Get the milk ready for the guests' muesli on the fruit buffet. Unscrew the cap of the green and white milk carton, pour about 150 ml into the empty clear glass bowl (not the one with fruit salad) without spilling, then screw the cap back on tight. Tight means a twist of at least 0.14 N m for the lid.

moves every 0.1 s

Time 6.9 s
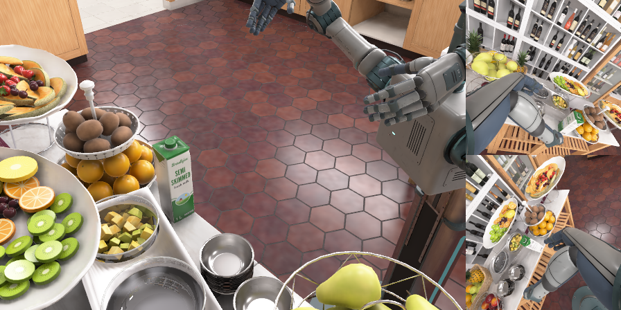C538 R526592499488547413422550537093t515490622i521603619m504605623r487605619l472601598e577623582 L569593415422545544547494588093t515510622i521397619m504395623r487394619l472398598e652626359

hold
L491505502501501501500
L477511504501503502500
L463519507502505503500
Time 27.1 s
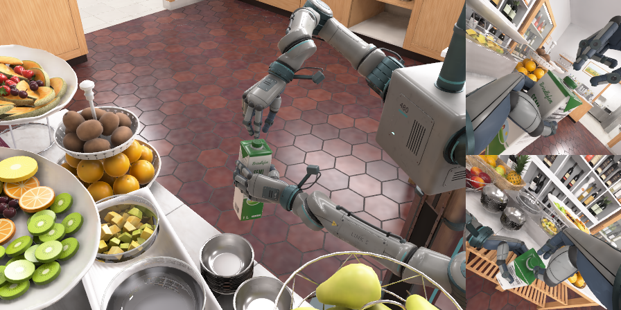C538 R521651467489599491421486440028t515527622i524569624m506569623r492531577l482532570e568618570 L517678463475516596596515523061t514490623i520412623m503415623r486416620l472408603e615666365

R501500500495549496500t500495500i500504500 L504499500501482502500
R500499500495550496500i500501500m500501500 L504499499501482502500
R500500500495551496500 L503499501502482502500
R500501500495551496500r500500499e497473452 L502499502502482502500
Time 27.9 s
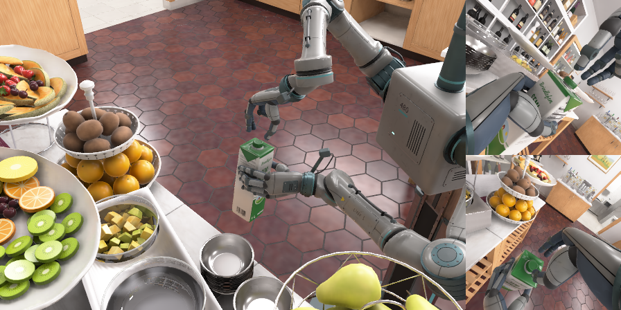C538 R521652467489599490434500575037t515521622i524574623m506573623r491531578l482532571e566598536 L517678463429508570570517570061t514490623i520412623m503415623r486416620l472408603e604666372

R501501501495550495500 L502498503502482502500
R501502501495546496500 L502497504502483502500
R500506500497529498500 L501497503501489502500
R500511499
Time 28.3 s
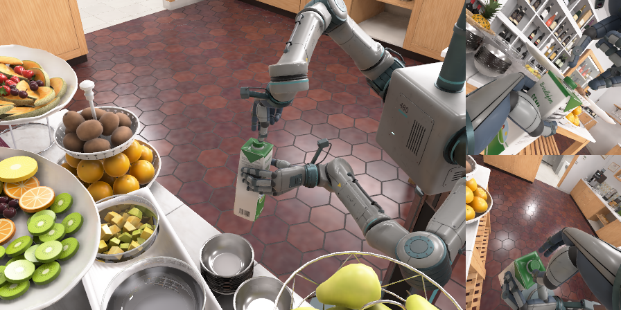C538 R520654467488599490492509599037t515521622i524574623m506573623r491531578l482532571e565599523 L517678463415506552552516584061t514490623i520412623m503415623r486416620l472408603e597670380

R500512499
R500510499
R500507499
R500505500500500500500
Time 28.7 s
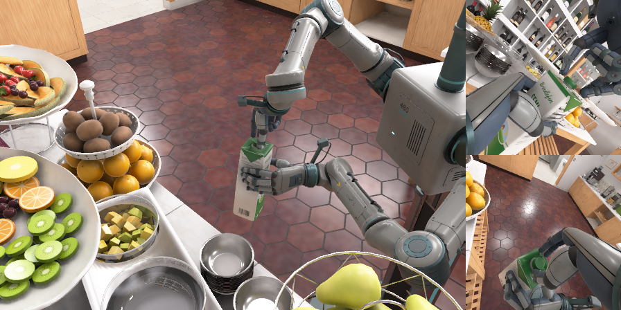C538 R520658467488599491493509599037t515521622i524574623m506573623r491531578l482532571e563601523 L517678463414505551551516584061t514490623i520412623m503415623r486416620l472408603e597670381

L501498500500500500500
hold
hold
R501500499500499500500t500511500i500491500m500490500
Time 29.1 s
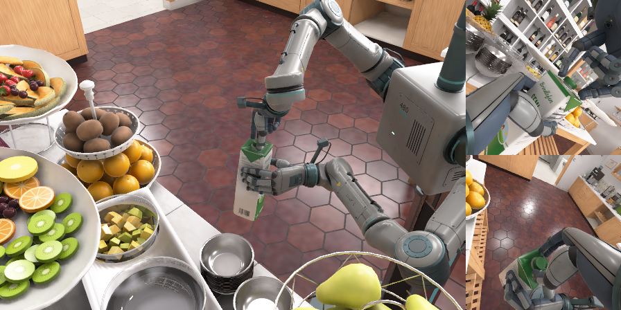C538 R520659467489599491493509599037t515521622i524574623m506573623r491531578l482532571e563602523 L517678463414505551551516584061t514490623i520412623m503415623r486416620l472408603e597670381

hold
R501500499500499500500t500505500i500491499m500495500 L501498500500501500500
R501500500500499500500t500503498i500495499m500499499
R501500500500499500500t501513495i499492498m500495497r500499497l501500498
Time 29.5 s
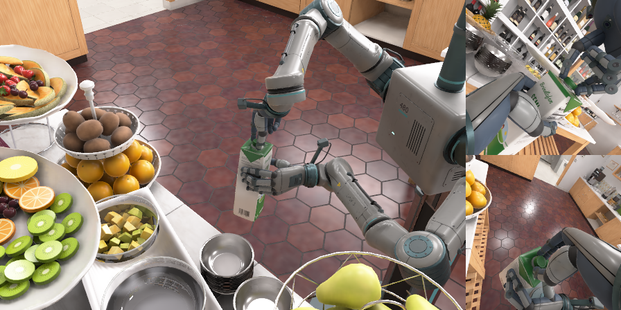C538 R520659466489599490491509599023t515527622i524564623m506566623r491531578l482532571e563602523 L517678463415505552552515584061t513490623i521412623m503415623r486416620l472408603e597670380

R501499501500499500500t502523491i498489497m500490496r500499496l502499496 L501498500
R501499501500498500500t503525490i498488497m500489496r500499496
R501499500501495501500t503526490i498487497r500499496l502499496 L500498500499502500500
R501499500503479503500t503525490r500499496l502499496e500499512 L500498498499508500500
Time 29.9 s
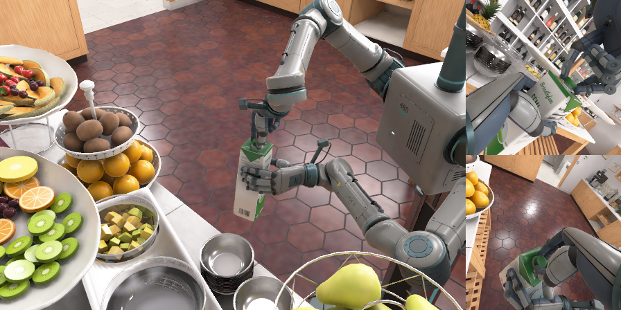C538 R520659466489599491487508599019t516530621i524563623m507564622r491530575l483531566e563602523 L517678463415506553553516583061t514490623i521412623m503415623r486416620l472408603e597670380

R501499499504461504500t502524491m499490496r500499496l501499496 L500498497499514499500t507463490i500510500m500511498r501505500
R501499499505453504500t502523491i498488497r500499496l501500496 L500498497498517498500
R501499500506450504500t501522491m499491496r500499496 L500497498498518498500
R501499500505450504500t500514495i499493498m500496498r500499496l501500497 L499497498498518498500
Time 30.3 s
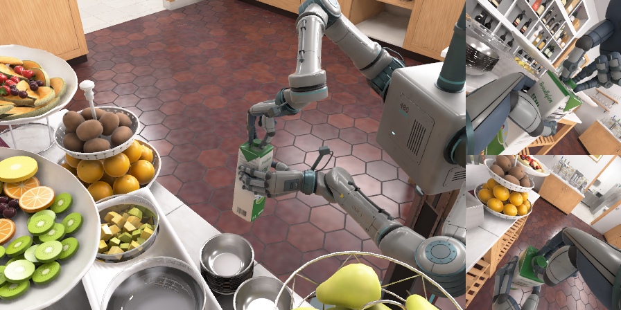C538 R520659466489599491430499571019t516529622i524563623m506563622r492529570l483530561e563601535 L517678463430509571571517568060t514489623i520413623m503415623r486415620l472408603e604664372

R501500500505450504500t499512496i499494499m500497499r500499496l500500497 L499498497498519498500
R501500499505450505500t499513495i499493498m500496498r500500496 L499498497499519498500
R501500499505451505500t500518493i498489497m500492497r500500496l500501499e501525547 L499497497499518498500e515496490
R501500500505450504500t500520492i498487496m500490496r500500496l500501499 L499497497498518498500
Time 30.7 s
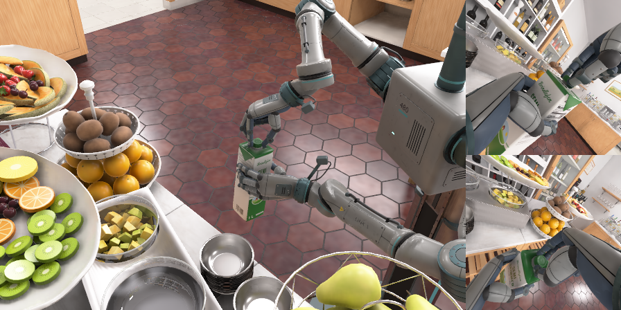C538 R520659465489599491401489505019t516530621i524564623m506564622r492528566l483530558e564608555 L517678463452513587587516546060t515489623i520413622m502414623r486415620l472408603e611661366

R501500500505450504500t501524490i497485496m500488495 L498497497498518498500
R502500500505450505500t501527488i497483495m499487494 L498496498499518499500
R502500500505454504500t502528488m499486494r500501498 L498497498499516499500
R501500500503470503500t503527488 L499498497499510498500
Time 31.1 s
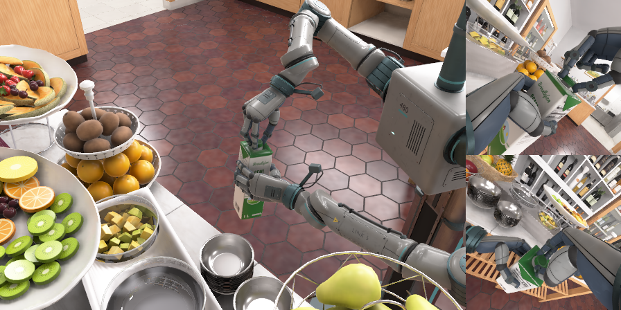C538 R520659465488599492423486437018t514531621i524563623m506565622r492528564l483531556e566620569 L517678463476516596596516521060t514489622i520413622m502414623r486415620l472408603e615665365

R500500500500489501500t503526489i497484495
R501500500t503524490i497485496m500487495 L500498498
Rt503522491i498486496m500488495
Rt503521492
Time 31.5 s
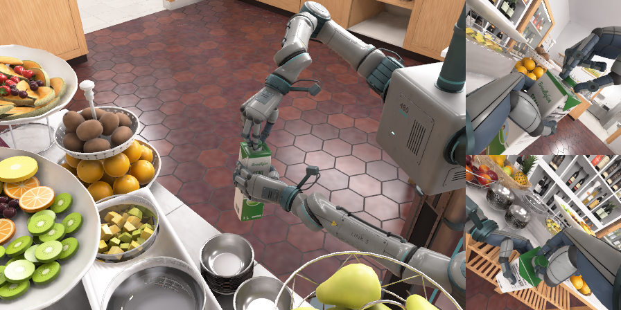C538 R520659465488599491430485430019t514531621i524564623m506565622r492529564l483531556e566621570 L517678463479517596597515518060t514489622i520413622m502414623r487415620l472408603e615667366

Rt502519493i498487496m500489495 L500497499
R502498501t502518494i498488497m500490496
R502496501i498489497
R502496500i498488497
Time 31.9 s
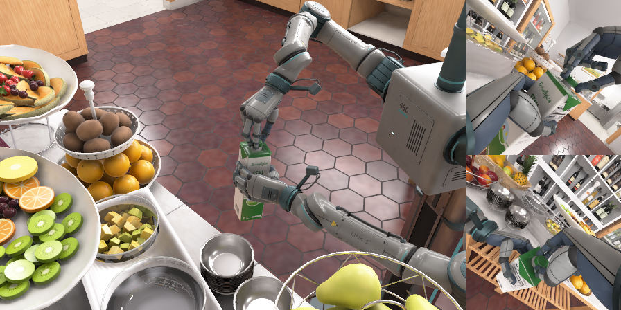C538 R520658465488599490430485430019t514530621i524563623m506565622r492529564l483531556e566621571 L517678463479517596597515518060t514489622i520413622m502414623r487415620l472408603e615667366

hold
L500498499500500500500
Rt503516495i498491498m499492497 Lt504465491i500511501m502513499
R501498501t503512496i498493498m499493497
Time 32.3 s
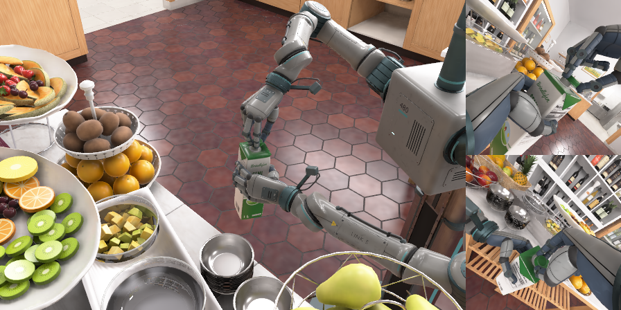C538 R520658465489599491430485430019t514530622i524563623m506565622r492529564l483531556e566621570 L517678462479517596597515518060t516488622i520412622m502414623r487415620l472408603e615667366

R502493501m500494498
R502488501
R502486501t501514495i499491498m500494498
R503488501t501516495i498490498m500492497
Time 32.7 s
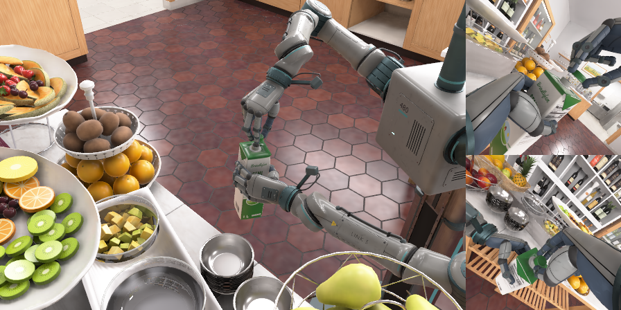C538 R520654465488599490430485430020t516529622i524563623m506564622r492529564l483531556e567620570 L517678462479517596597514518061t515488622i520412623m503414624r487415620l472408603e615667366

R502493501t501517494
hold
Rt501516495 L501498500
Rt502515495m499493497
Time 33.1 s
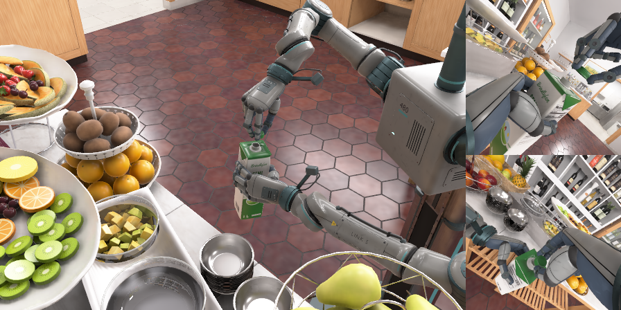C538 R521652465489599490430485430019t515529622i523563623m506564622r492529564l483531556e567619570 L517678462479517596597514518061t515488622i520412623m503414624r487415620l472408603e615667366

R501499501t502513496i499492498 L501496499
R503495503m500494498 L498490493500497500500
R504491505t501513496 L494483486500494500500
R505487507t501514495 L490475478500491500500
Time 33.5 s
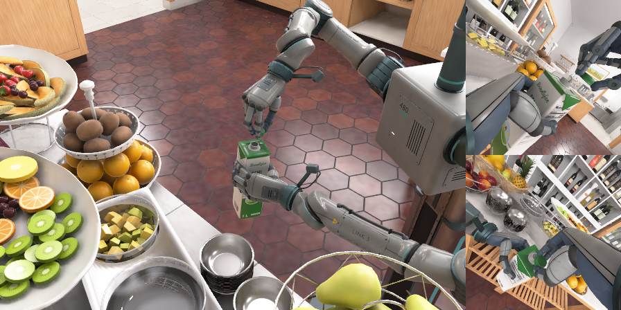C538 R521650466488599490430485430020t515529622i524563623m506564622r492529564l483531556e568619571 L515675460475516596596514522061t515488622i519412623m503414624r487415620l472408603e615661364

R506486509t501515495i499491498 L487470472500488500500
R506486508m500493497 L484465468499486500500t503465491i501511501r500505500
R505488507 L483464466499486500500
R503491505 L481463464500485500500
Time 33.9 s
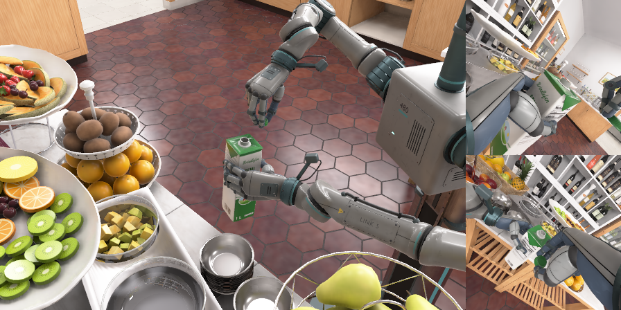C538 R523645470488599490430485430020t515529622i524563623m506564622r492529564l483531556e570618574 L508661446458516589590513541061t514489622i520412623m503414624r486415620l472408603e617644362

R502494503 L481466465501484499500
L484469469503485496500
R501499501 L488473474505486492500
L489475477507487490500
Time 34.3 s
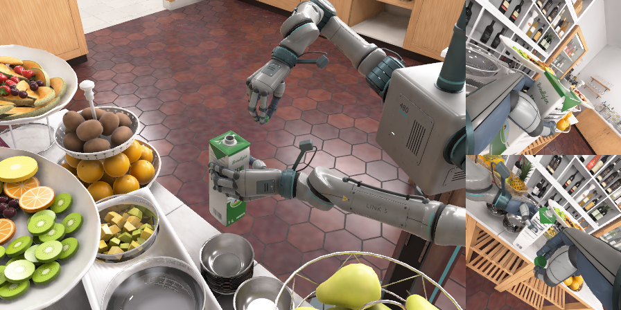C538 R523643470489599490430485430020t515529622i524563623m507564622r492529564l483531556e571618574 L500649432440515579580505560061t512489622i520412623m503414624r486415620l472408603e619630364

L490476478508487490500t507465491r500505500
L489478478509487491500
L488480477509487491500e500475512
L487482477510487491500
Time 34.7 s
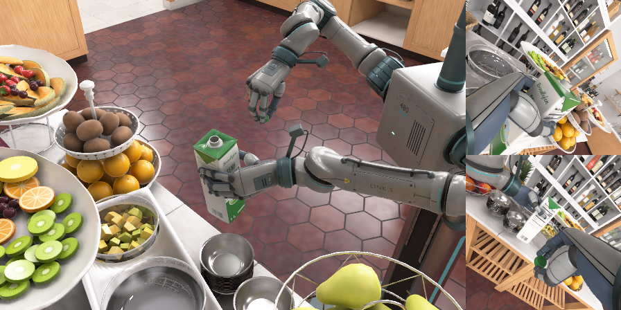C538 R523643471489599490430485430020t515529622i524563623m507564622r492529564l483531556e571618574 L495641422428515568566485573061t512489622i520412623m503414624r486414620l472408603e620618368

L487484478510487491500
L487486478511487492500t509465491m501513498r500505500
L486488478512488492500
L485492478512489492500
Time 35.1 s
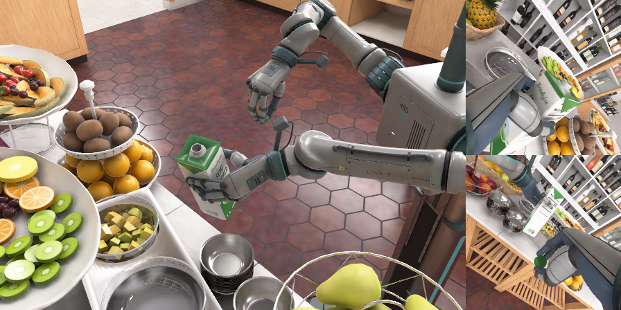C538 R523643471489599490430485430020t515529622i524563623m507564622r492529564l483531556e571618574 L488636412419514557549464579061t511488622i520412623m503413624r486414620l472408603e618610374

L485493477513488493500
L485495476513488493500t511465491
L485498475513488493500
L485502472514490494500
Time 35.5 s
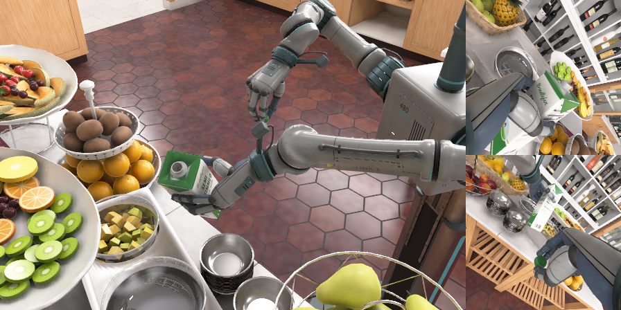C538 R523643470489599491430485430020t515529622i524563623m507564622r492529564l483531556e571618574 L481635401411513544531445578061t511488622i521412623m504413624r486413620l472408603e613608378

L485506469516492494500
L489512471517496494500t512466491r499506500
L494518479518499495500
L499521490518499495500
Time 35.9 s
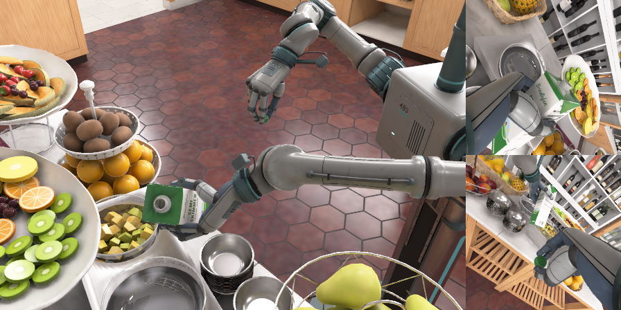C538 R523644470489599491430485430020t515529622i524563623m507564622r492529564l483531556e571618574 L475641389409511541520426564061t513487622i521411623m504412624r486412620l472408603e609615376

L502520501516499495500
Rt502514496 L503517505515500495500
L503515505515500495500
L502511503513500496500t512467491i499511501m500516498
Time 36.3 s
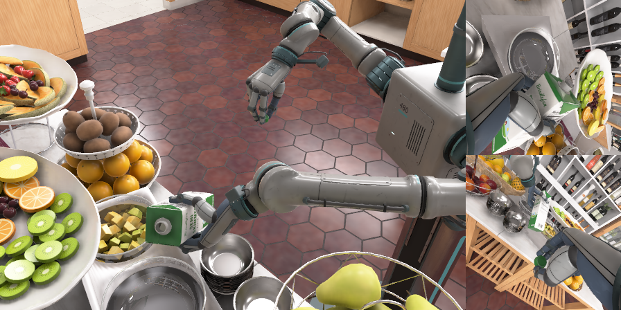C538 R523643471489599490430485430020t515529622i524563623m507564622r492529564l483531556e571618574 L475650389410508543514413547061t513487622i521411623m504411624r486411620l472408603e607621374

L502509502511500497500
L503507502509500497500
L503505503508500497500
L502503502508500498500
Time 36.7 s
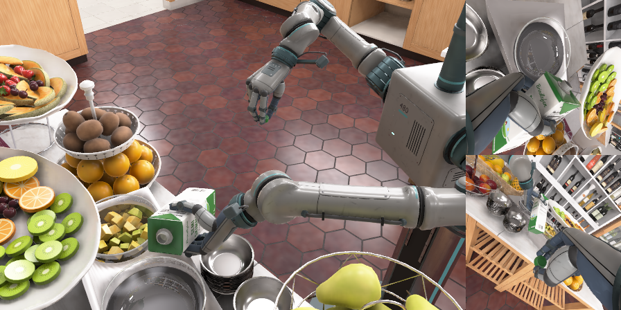C538 R523643470489599491430485430020t515529622i524563623m507564622r492529564l483531556e571618574 L475654390410507543511407536061t514487622i521410623m504411624r486411620l472408603e607624372

L501502502508500498500
L501502501507500498500
L502501501506500498500
L502501501506500498500
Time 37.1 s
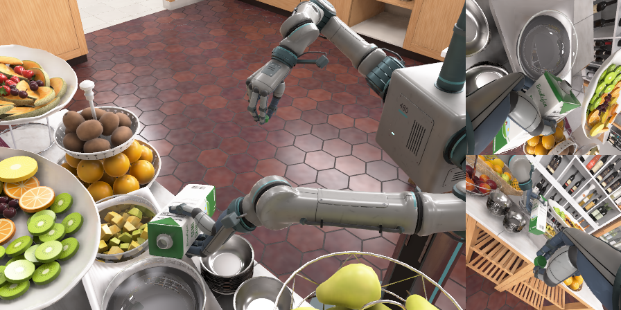C538 R523644470489599491430485430020t515529622i524563623m507564622r492529564l483531556e571618574 L475656390410505544509405529061t514487622i521410623m504411624r486411620l472408603e606627372

L502500501506500498500
hold
hold
hold
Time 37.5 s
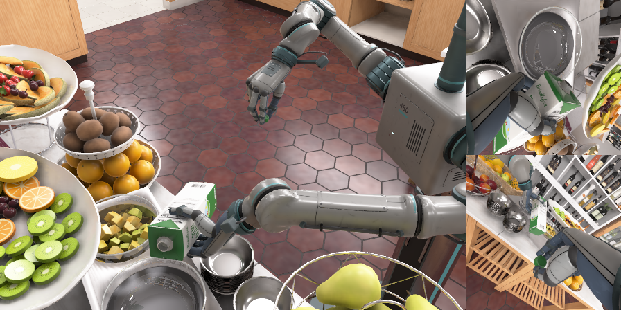C538 R523643470489599491430485430020t515529622i524563623m507564622r492529564l483531556e571618574 L475657390410505544507404525061t515487623i521410623m504411624r486411620l472408603e606628372

hold
hold
L502497501
hold
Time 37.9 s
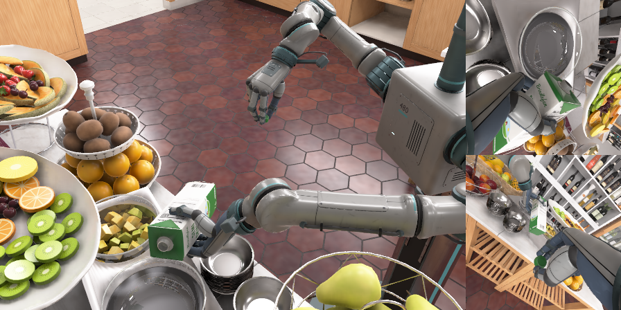C538 R523643470489599491430485430020t515529622i524563623m507564622r492529564l483531556e571618574 L476657390410505544507404525061t515487623i521410623m504411624r486411620l472408603e606628372

Rm499494498 Lt511467491m499516498r501507500
L502498501
hold
hold
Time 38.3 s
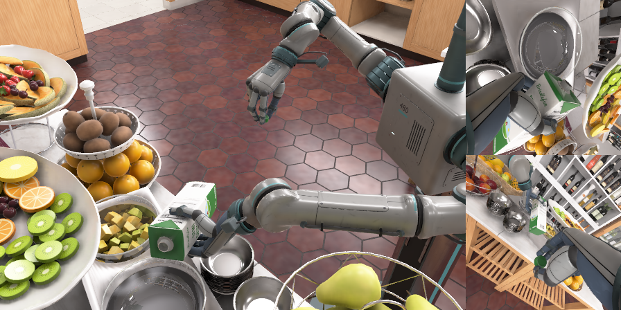C538 R523643470489599491430485430020t515529622i524563623m506564622r492529564l483531556e571618574 L476657390410505544507404525061t515487623i521410623m504411624r487411620l472408603e606628372

L501497501504500499500
L500497500507500498500
L500497500508500498500
L500497500507500498500
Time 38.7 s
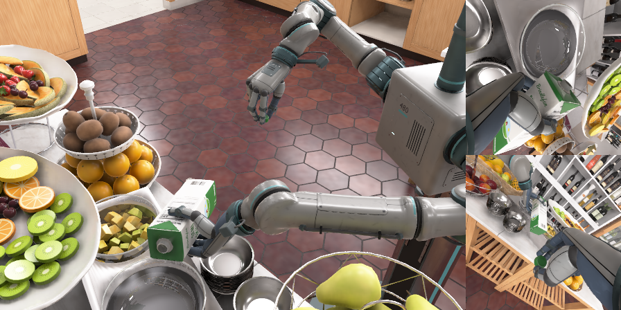C538 R523643470489599491430485430020t515529622i524563623m506564622r492529564l483531556e571618574 L475656390410503544506402520061t516487623i521410623m504411624r487411620l472408603e606629372

L501497500507500498500
L501497500506500498500t502465489i500520501m500517497r501505500
L501497500505500499500
L501497500504500499500
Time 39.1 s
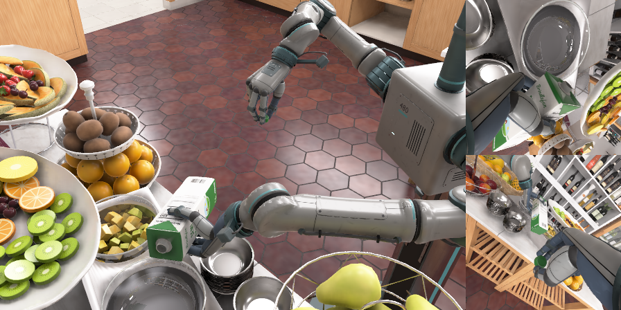C538 R523643470489599491430485430020t515529622i524563623m506564622r492529564l483531556e571618574 L475656390411502545504401513061t510487622i521411623m504411623r487409619l472407603e605630372

hold
Lt509465490r500506501l499500500
hold
hold
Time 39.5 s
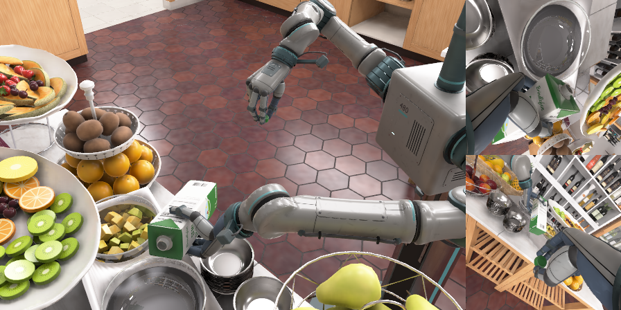C538 R523643470489599491430485430020t515529622i524563623m506564622r492529564l483531556e571618574 L475656390411502545504401512060t506487622i522412623m505411623r488407619l472405602e605630372

Lr500505500l500499500
hold
hold
L501499501504500499500
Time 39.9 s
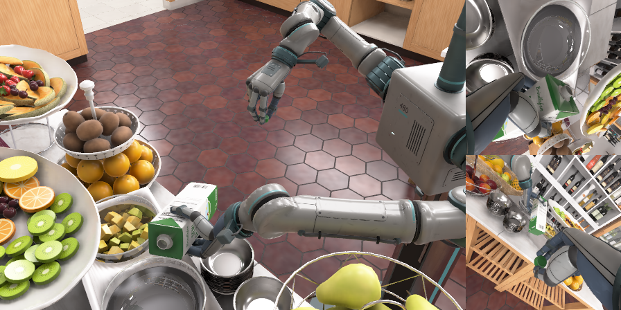C538 R523643470489599491430485430020t515529622i524563623m506564622r492529564l483531556e571618574 L475656389411502545504401513060t504486621i522412623m505410623r488406619l473403601e605630372

L501500501505500498500
L502500501505500498500
L502499501505500499500
L502499501506500498500
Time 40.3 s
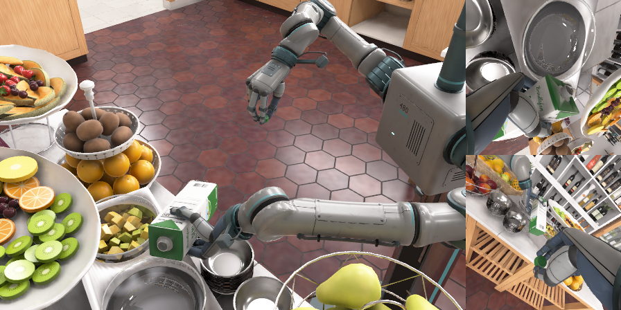C538 R523644470489599491430485430020t515529622i524563623m506564622r492529564l483531556e571618574 L475657390411501545503400508060t504486621i522412623m505410623r488406619l473403601e605631372

L501499501506500498500
L501500501505500498500
L501500500505500499500
L502498501504500499500
